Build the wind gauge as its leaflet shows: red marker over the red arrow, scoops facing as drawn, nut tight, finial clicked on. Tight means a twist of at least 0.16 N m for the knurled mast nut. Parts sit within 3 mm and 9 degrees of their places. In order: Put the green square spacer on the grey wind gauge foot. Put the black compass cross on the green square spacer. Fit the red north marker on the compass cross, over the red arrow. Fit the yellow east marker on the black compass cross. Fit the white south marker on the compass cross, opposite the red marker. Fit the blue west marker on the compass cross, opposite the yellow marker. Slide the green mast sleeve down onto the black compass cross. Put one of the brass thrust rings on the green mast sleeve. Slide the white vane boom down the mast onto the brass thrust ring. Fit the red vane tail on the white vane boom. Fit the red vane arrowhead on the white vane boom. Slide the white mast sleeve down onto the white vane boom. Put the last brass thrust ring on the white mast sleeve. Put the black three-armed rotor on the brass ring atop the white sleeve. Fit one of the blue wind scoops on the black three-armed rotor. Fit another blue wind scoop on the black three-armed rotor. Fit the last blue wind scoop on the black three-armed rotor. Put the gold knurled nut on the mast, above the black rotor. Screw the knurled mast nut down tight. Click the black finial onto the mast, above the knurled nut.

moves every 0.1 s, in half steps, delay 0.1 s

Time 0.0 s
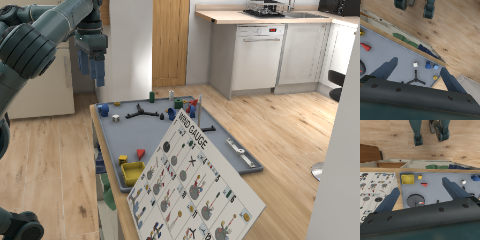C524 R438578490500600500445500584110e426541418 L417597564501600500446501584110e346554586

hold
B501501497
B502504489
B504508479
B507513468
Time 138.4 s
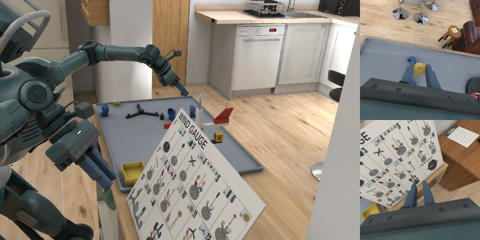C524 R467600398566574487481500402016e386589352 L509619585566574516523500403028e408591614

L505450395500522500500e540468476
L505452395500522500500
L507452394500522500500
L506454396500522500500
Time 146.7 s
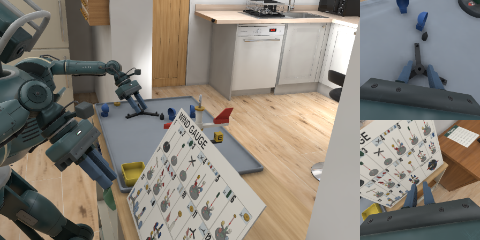C524 R467600398566574487481500402016e386589352 L464647600559573467451501413038e356609616

hold
hold
hold
hold
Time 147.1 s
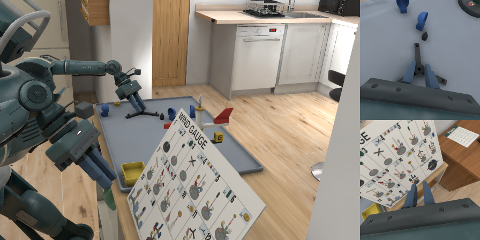C524 R467600398566574487481500402016e386589352 L464647600560573467451501413025e356609616

L500490500
L500472500
L503460493498502501500
L508456484500506500500
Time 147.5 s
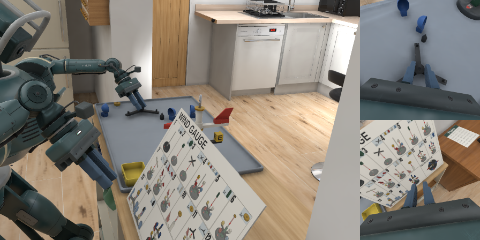C524 R467600398566574487481500402016e386589352 L464643600559573467451500413025e356609616

L521452468500508500500
L536448444500508500500
L544446428500510500500
L548448420500512500500
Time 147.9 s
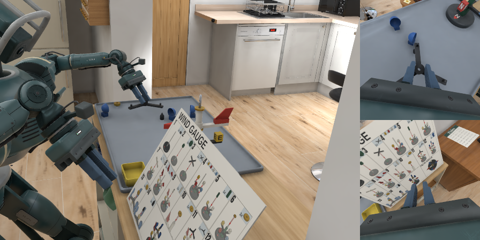C524 R467600398566574487481500402016e386589352 L470632591557574464446500416025e363606618

L548448420499512498500
L550448422499514498500
L550448422500514500500
L547450421500514500500
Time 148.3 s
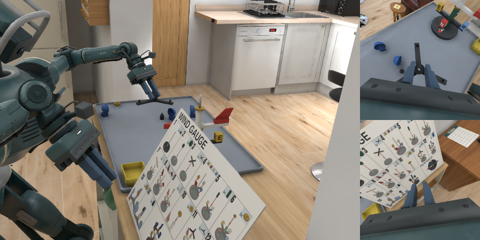C524 R467600398566574487481500402016e386589352 L481620573553574458438500422025e380600620

L548448420499516498500e581462486
L548448423499516498500
L548446420500516500500
L547450421500514500500
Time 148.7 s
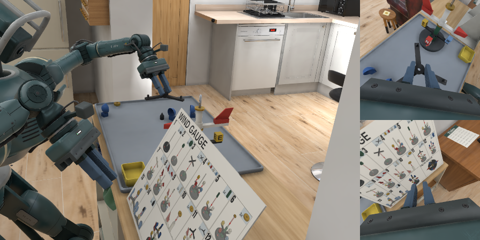C524 R467600398566574487481500402016e386589352 L491609556548574452429500429025e399592617

L548450423499514498500
L548448420499514498500
L548450420502514499500
L547448421502512499500
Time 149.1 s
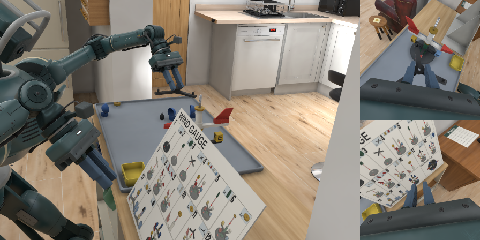C524 R467600398566574487481500402016e386589352 L502598538542574447422500438025e417583609

L546450427499510498500e558460440
L544452431499508498500
L534462445499506498500
L523476461500504500500
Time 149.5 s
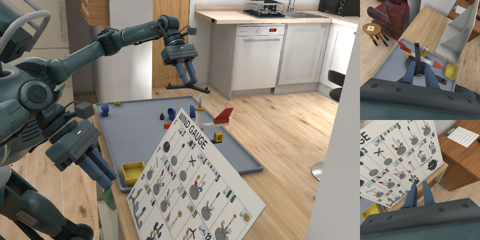C524 R467600398566574487480500402016e386589352 L511587522538574444417500444025e431575595

L515486479
hold
L502498499499500498500
hold
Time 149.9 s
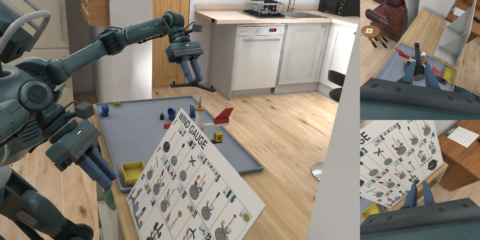C524 R467600398566574487481500402016e386589352 L514585518537574444417500445025e435573589

hold
L508500480
L515502462
L517504458
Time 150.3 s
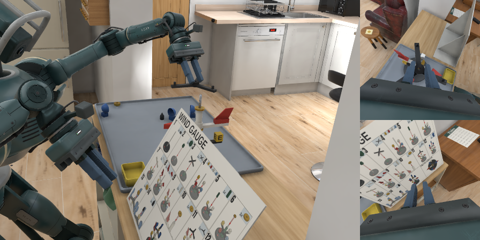C524 R467600398566574487481500402016e386589352 L514585517538573443417500445025e436572588

L514504465
L513502473
L510504480
L507506485
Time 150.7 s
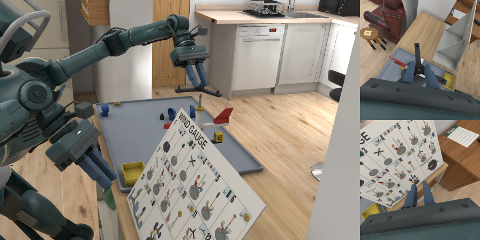C524 R467600398566574487481500402016e386589352 L518586508538573443417500445025e440572582

L503506490499500498500
L502510496
L500516500
L498524501
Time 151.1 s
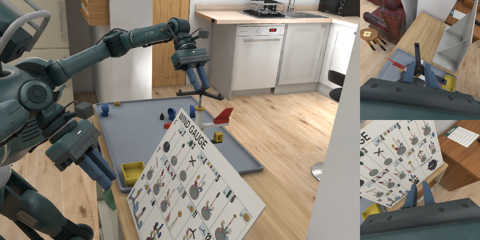C524 R467600398566574487481500402016e386589352 L519588507538573443417501445025e441572581

L500532500
L500538500
L498540501
L500532500
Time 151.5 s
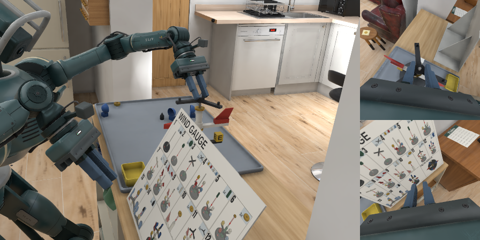C524 R467600398566574487481500402016e386589352 L519594507538573443417501445025e441575583

L500522500
L500512500
hold
hold
